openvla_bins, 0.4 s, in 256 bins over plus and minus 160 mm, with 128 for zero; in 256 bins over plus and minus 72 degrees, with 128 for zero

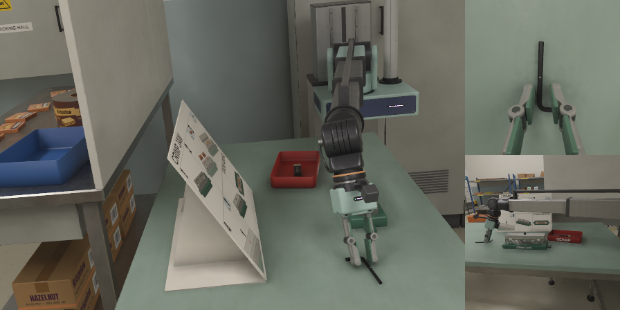R 250 192 998, 16 98 -6, -97 15 -17, 20. Base. Camera 557, -9 -94 -34

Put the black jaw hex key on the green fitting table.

126 106 120 128 128 128 54 128 128 128
